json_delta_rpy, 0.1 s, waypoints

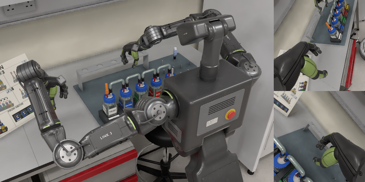R 468 86 243, 12 5 -99, 92 37 13, 32, tips 15 23 124, 24 70 125, 7 70 125, -9 40 66, -21 39 59. L 310 478 282, -1 1 -100, -70 71 1, 60, tips 15 -9 124, 24 -85 125, 6 -85 126, -10 -40 66, -22 -40 59. Base. Camera -669 663 1038, 70 -38 -60, -49 -87 -2

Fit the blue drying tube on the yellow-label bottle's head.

{"right": {"position": {"x": 56.7, "y": -106.7, "z": -13.8}, "rotation": {"roll": -0.4, "pitch": 1.8, "yaw": -5.6}, "grip": 0.34, "thumb": {"thumb_x": -0.9, "thumb_y": -0.5, "thumb_z": 0.1}, "index": {"index_x": 0.0, "index_y": 0.7, "index_z": -0.1}, "middle": {"middle_x": 0.0, "middle_y": -0.1, "middle_z": 0.0}, "ring": {"ring_x": 0.0, "ring_y": 0.0, "ring_z": 0.1}, "little": {"little_x": 0.3, "little_y": -0.1, "little_z": -0.7}}, "left": {"position": {"x": -0.4, "y": -0.1, "z": -0.4}, "rotation": {"roll": 0.0, "pitch": 0.0, "yaw": -0.5}, "thumb": {"thumb_x": 0.6, "thumb_y": -0.2, "thumb_z": 0.0}, "index": {"index_x": -0.1, "index_y": -0.2, "index_z": -0.1}, "middle": {"middle_x": -1.2, "middle_y": -1.5, "middle_z": 0.0}, "ring": {"ring_x": -0.1, "ring_y": -1.2, "ring_z": -0.9}, "little": {"little_x": 0.3, "little_y": -0.1, "little_z": -0.6}}, "base": {"forward": 0.4, "left": -0.1, "turn_left": 0.0}}
